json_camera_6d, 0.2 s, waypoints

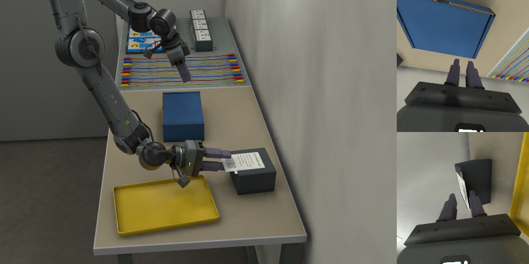R 75 81 1370, 96 7 26, -20 83 52, 32. L -42 -192 1648, 34 77 54, -7 -55 83, 19. Base. Camera 913, 0 -83 -56
{"right": {"position": [0.075, 0.081, 1.370], "rotation": [0.183, 0.550, -0.815, -0.202, 0.832, 0.516], "gripper": 0.032}, "left": {"position": [-0.042, -0.192, 1.648], "rotation": [-0.937, 0.320, 0.137, -0.067, -0.552, 0.831], "gripper": 0.019}, "base": [0.000, 0.000, 0.000]}

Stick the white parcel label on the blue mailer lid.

{"right": {"position": [0.074, 0.082, 1.370], "rotation": [0.182, 0.549, -0.815, -0.203, 0.832, 0.516], "gripper": 0.000}, "left": {"position": [-0.042, -0.192, 1.648], "rotation": [-0.937, 0.320, 0.138, -0.066, -0.552, 0.831], "gripper": 0.019}, "base": [0.000, 0.000, 0.000]}
